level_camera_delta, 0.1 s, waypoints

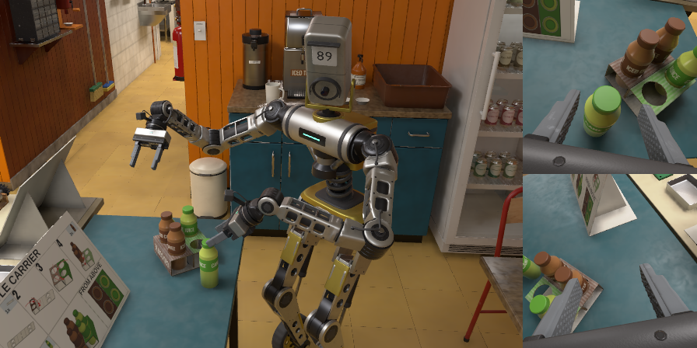R -375 672 1454, -20 64 -74, -96 0 26, 65. L -122 770 1189, -74 65 20, 26 -1 96, 65. Base. Camera 1744, 0 44 90, 100 -1 0

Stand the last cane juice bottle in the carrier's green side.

R500500500501500500500 L490510501500501501500 B500500500
